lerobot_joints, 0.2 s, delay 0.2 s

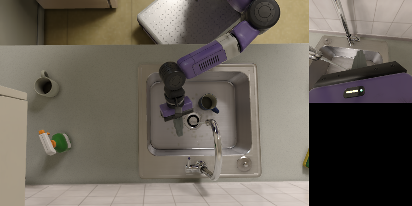R joints -96 89 95 108 -41 -76 88, 735 517 1073, 34 65 -68, 93 -36 12, 0. Torso joints 470. Camera 808 434 2159, -7 -6 -100, -77 64 1
{"j1.pos": -95.8, "j2.pos": 89.2, "j3.pos": 95.0, "j4.pos": 108.2, "j5.pos": -41.0, "j6.pos": -76.1, "j7.pos": 87.5, "grip.pos": 0, "t1.pos": 470.2}

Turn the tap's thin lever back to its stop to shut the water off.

{"j1.pos": -90.0, "j2.pos": 83.9, "j3.pos": 99.3, "j4.pos": 93.9, "j5.pos": -27.8, "j6.pos": -72.6, "j7.pos": 91.1, "grip.pos": 0, "t1.pos": 469.2}
